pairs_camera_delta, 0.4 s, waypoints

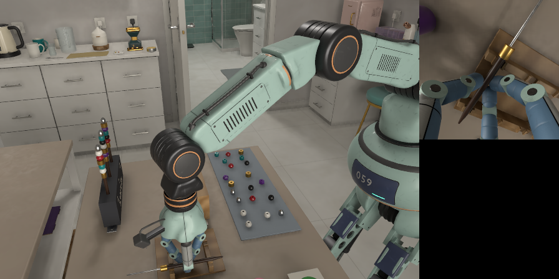R -49 246 664, 2 88 48, -20 -46 86, 6, tips 0 -16 147, 7 5 147, -7 5 147. Base. Camera 562, -3 -88 -48

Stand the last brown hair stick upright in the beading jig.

position x=-1 y=-2 z=+0 grip=-6 thumb thumb_x=+0 thumb_y=+10 thumb_z=-4 index index_x=-11 index_y=-7 index_z=-7 middle middle_x=+11 middle_y=-7 middle_z=-7 | base forward=+0 left=+1 turn_left=+0.0
